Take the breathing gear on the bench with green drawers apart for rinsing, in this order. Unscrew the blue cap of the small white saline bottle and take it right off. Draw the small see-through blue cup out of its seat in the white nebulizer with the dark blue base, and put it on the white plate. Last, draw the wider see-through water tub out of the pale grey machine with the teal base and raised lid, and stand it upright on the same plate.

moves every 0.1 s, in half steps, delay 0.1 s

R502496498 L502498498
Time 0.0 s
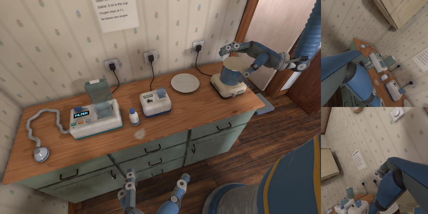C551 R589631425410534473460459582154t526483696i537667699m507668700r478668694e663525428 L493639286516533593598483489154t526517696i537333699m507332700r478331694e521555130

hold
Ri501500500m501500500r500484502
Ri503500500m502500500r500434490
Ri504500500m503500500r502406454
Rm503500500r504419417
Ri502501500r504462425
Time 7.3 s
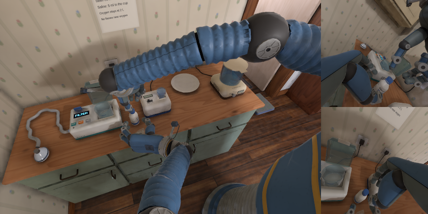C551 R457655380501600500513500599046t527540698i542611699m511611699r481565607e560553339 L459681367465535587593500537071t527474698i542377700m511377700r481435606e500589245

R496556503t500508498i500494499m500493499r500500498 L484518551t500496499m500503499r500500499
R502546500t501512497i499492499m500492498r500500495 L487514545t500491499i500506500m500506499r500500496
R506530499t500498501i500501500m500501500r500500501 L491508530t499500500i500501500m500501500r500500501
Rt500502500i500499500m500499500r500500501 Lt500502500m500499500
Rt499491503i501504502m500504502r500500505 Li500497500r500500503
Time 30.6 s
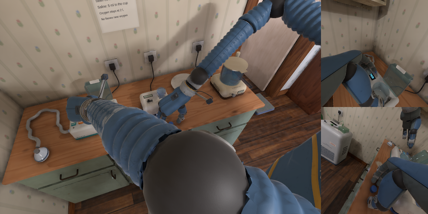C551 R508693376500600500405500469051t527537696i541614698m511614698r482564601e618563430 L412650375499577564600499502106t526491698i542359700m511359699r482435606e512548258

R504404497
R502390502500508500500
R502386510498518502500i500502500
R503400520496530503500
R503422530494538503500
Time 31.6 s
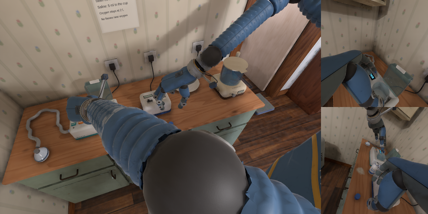C551 R508663385492600497400493506070t526527698i542623700m511623700r482564607e633551434 L412650375499577564600499502106t526491698i542359700m511359699r482435606e512548258

R500458538495548507500e509514507
R500460538495548505500e503512504 Le492526501
R500462536493548505500
R500466536493548505500
R500470538493548505500
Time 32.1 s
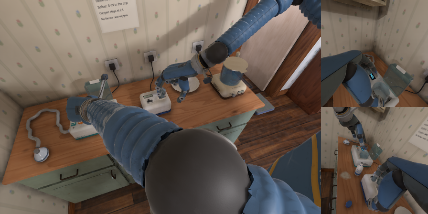C551 R507655393486599495409489540070t526527698i542623700m511623700r482564607e638554436 L412650375499577564600499502106t526491698i542359700m511359699r482435606e512548259

R500476538493546505500
R500482538490546504500
R500486538488546504500
R500488538488548504500
R498488537488548504500
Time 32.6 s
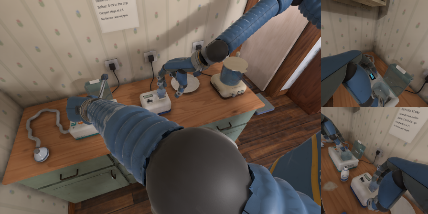C551 R506651402480598493427490568070t526527698i542623700m511623700r482564607e637554436 L412650375499577564600499502106t526491698i542359700m511359699r482435606e512548259

R498488537488546504500
R500488536488546504500
R500490538488546504500e470508493
R500490536488546504500e468512493
R500490536488546504500
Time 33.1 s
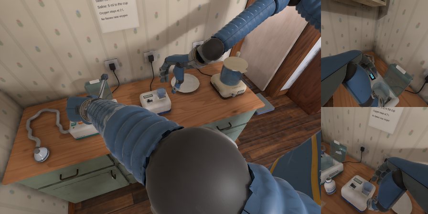C551 R506649410474596492454495589070t526527698i542623700m511623700r482564607e634554435 L412650375499577564600499502106t526491698i542359700m511359699r482435606e512548259

R501490530490540504500
R500492524492532503500
R500492514496520503500
hold
hold
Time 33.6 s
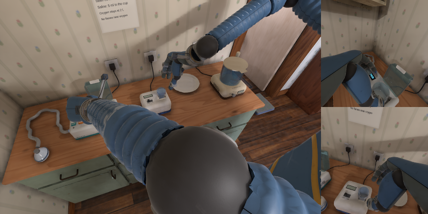C551 R505648416469595492477501597070t526527698i542623700m511623700r482564607e631555434 L412650375499577564600499502106t526491698i542359700m511359699r482435606e512547259

hold
hold
R483510493
R466526489
R449544486502500498500
R445554485
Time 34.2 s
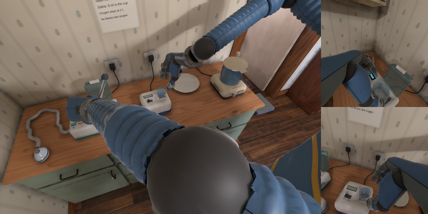C551 R502651415470595492477501597070t526527698i542623700m511623700r482564607e628555433 L412650375499577564600499502106t526491698i542359700m511359699r482435606e512547259

R455558487e434540478
R472560488
R489558494
R497552496
R502536498
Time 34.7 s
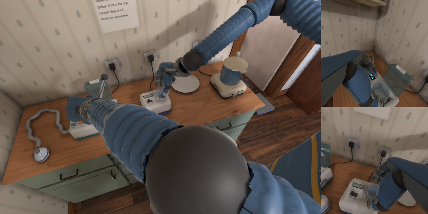C551 R495663414471595493477500597070t526527698i542623700m511623700r482564607e617561429 L412650375499577564600499502106t526491698i542359700m511359699r482435606e513547260

hold
R501504496
hold
hold
hold
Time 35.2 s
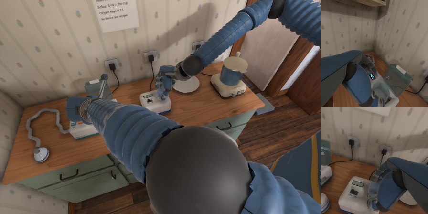C551 R495667414470595493477500597070t526527698i542623700m511623700r482564607e616563429 L412650375499577564600499502106t526491698i542359700m511359699r482435606e513547259

Rt500509500i500492500m500491500
Rt500513500i500488500m500488500
Rt500512500i500488500m500487500
Rt500510500i500489500m500489500
Rt500497500i499500500m500494500
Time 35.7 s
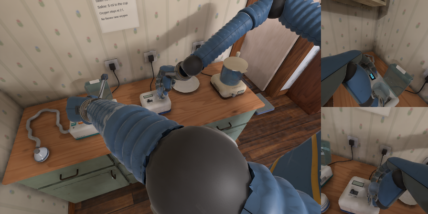C551 R495667414470595493477500597047t526538698i542611700m511611700r482564607e616563429 L412650375499577564600499502106t526491698i542359700m511359699r482435606e513547259

Rt501507498i499498499m500497498r500500498
Rt502518495i499494498m500494496r500500495
Rt502527493i499489497m500491495
R502488498t502524494r500500495
R502472498t502523495i498487498m500488497r500500495
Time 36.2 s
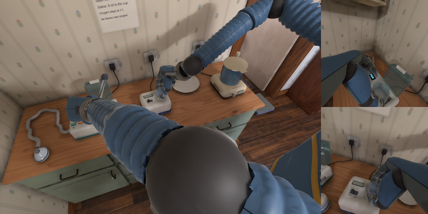C551 R495667414470595493477500597044t527540697i542610699m511609699r482565602e616563429 L412650375499577564600499502106t526491698i542359700m511359699r482435606e513547259

R502454498
R502442498r500501495e502484498
R501440496i499488497r500501496e502486498
R501444496r500501496
R499456496r500501496
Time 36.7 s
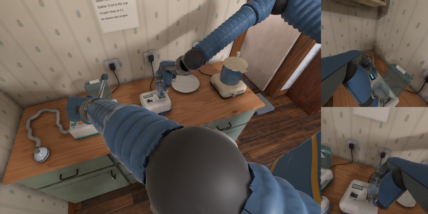C551 R495658414470595493478500597044t526540697i542609700m511609700r482566595e618559429 L412650375499577564600499502106t526491698i542359700m511359699r482435606e513547259

hold
R502488498m499489496r500502497
hold
hold
Rr499501499
R504494499
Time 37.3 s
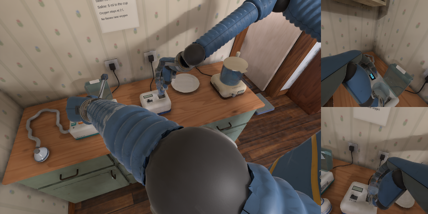C551 R495654414470595493477500597043t526540697i542609700m511608699r482568590e619557429 L412650375499577564600499502106t526491698i542359700m511359699r482435606e512547259

R515490516500504500500
R530484538500510500500
R552476569500518500500
R569472590500522500500e555500524
R580478606500526498500e561508526
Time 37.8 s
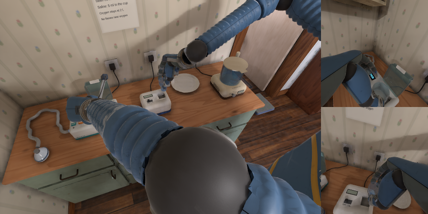C551 R500652421470595495483500599043t526540697i542609700m511608699r481569590e623556431 L412650375499577564600499502106t526491698i542359700m511359699r482435606e512547259

R585486612500528498500e563514526
R586498616500528498500e558518523 L509498494
R586508616502528498500e556520521
R588516615502528498500e554524520
R588524615502530500500
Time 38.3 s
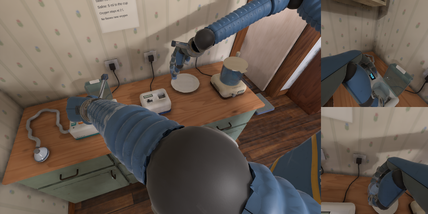C551 R516651445469595500502500600043t526540697i542609700m511608699r481569590e639558437 L412650375499577564600499502106t526491698i542359700m511359699r482435606e512547259

R585534612502530500500
R580546606502528500500
R572560596502524500500e524538510
R560574579502520500500
R543584552502514500500
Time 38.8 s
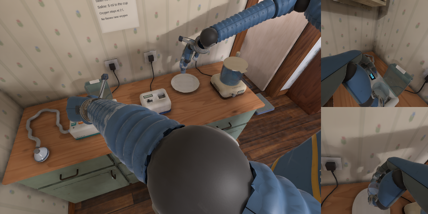C551 R532660467470595506520501598043t526540697i542609700m511608699r481569590e651562440 L412650375499577564600499502106t526491698i542359700m511359699r482435606e513547259

R523588527
R509578507
R502564498
R499548496
R501536494
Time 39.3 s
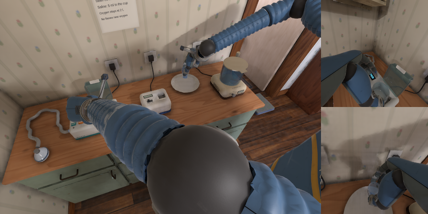C551 R536677473470595507525500597043t526540697i542609700m511608699r481569590e650569441 L412650375499577564600499502106t526491698i542359700m511359699r482435606e513547259

R501522496
hold
hold
hold
hold
Rt501512498i499494499m500495499 L509510507
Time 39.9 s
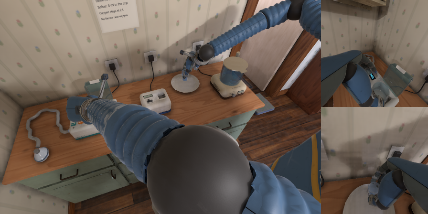C551 R536681473470595508525500597043t526540697i542609700m511608699r481569590e648571441 L412650375499577564600499502106t526491698i542359700m511359699r482435606e512547259

R502498498t500501500i500499500m500499500 L509522521
Rt500499500i500502500m500502500 L512536535
Rt500498500i500503500m500503500 L509544541502500502500
Rt500497500i500504500m500504500 L508548539
Rt500492500i500508500m500509500r500498504 L507550531
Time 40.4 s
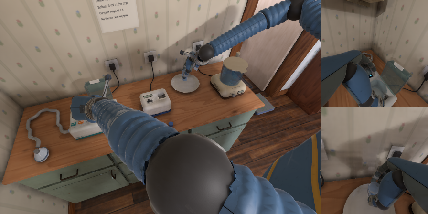C551 R536682473470595508525500597049t526537698i542612700m511611700r481569590e648571441 L413656381500577563600499501107t526492698i542359700m511359699r482435606e511555261

Rt500490500i500509500m500510500r501497509 L505550519
Rt500493500r501497512 L505548507
Rr501498510 L506544501
Rr500499507 L508538497
Rr500500504 L508524497
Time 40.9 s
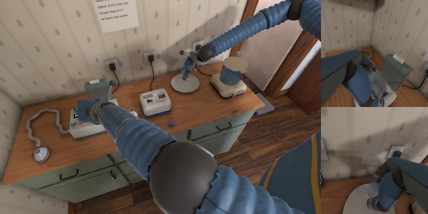C551 R536682473470595508525500597068t526528698i542621700m511621700r482565603e648571441 L412667385500577564600499501107t526492698i542359700m511359699r482435606e511567264

Rr500500503
hold
hold
L511496492
hold
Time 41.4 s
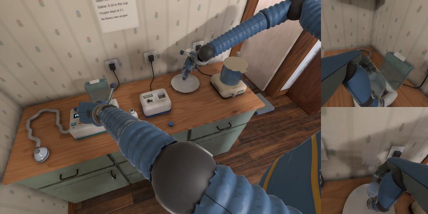C551 R536682473470595508525500597068t526528698i542621700m511621700r482565606e648571441 L412669385499577564600500502107t526492698i542359700m511359699r482435606e511570266

hold
hold
R502472498e492506499 Lt500488500i500508500m500508500
R501446496 Lt500485500i500512500m500512500
R507412495502496500500 Lt500486500i500512500m500512500
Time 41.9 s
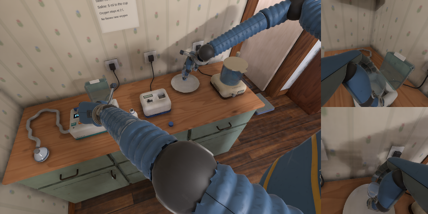C551 R536681473470595508525500597068t526528698i542621700m511621700r482565606e648571441 L412669385499577564600500502097t526486698i542363700m511363699r482435606e511570266

R516392489506490497500 Lt500490500i500512500m500512500
R536384484511480494500 Lt500498500i500501500m500501500
R551384477515470491500 Lt501487499i499504499m500503499r500499496
R565392473518464487500e594484503 Lt502476497i499508499m500507498r500500495
R570396472520460487500 Lt502475497i499511499m500510498r500500495
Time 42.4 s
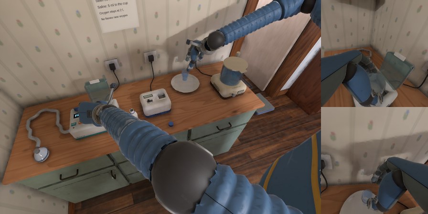C551 R542660471472595511514493599068t526528698i542621700m511622700r482565606e659564442 L412669385500577564600499501082t526478698i542370700m511370699r481435604e511570266

R572400470520458485500 Lt501474497i499515499m499514498r500500495
R572402470520458485500 Lr500500495
R574402470520458485500 Lr500499495
R574402470520458485500 Lr500499496
R574402470520458487500 Lr500499496
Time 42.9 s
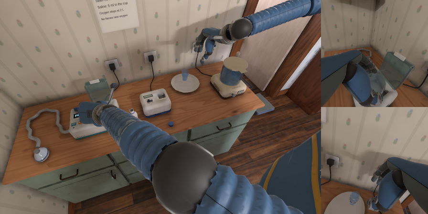C551 R556640466477596518483478596068t526528698i542621700m511622700r482565606e684565441 L412669385499577564600499501081t526478698i542371700m511371700r482435596e511570266

R574402468520458487500 L509494494r500499496
R572404468520458487500 L507480495
R568408471518460487500 L507462495r500498497
R559422476516466489500 L507444495
R545438480513474492500 L509434492e501472494
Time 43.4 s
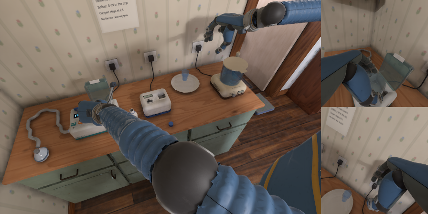C551 R571621461479594526454467583068t526528698i542621700m511622700r482565606e708577436 L412667385499577564600500502081t526478698i542371700m511371700r481432591e511569265

R528462487507484495500 L509430494e501472492
L507430495e498476490
L508436497e493484485
L505444495e491492485
L507462495e492504489
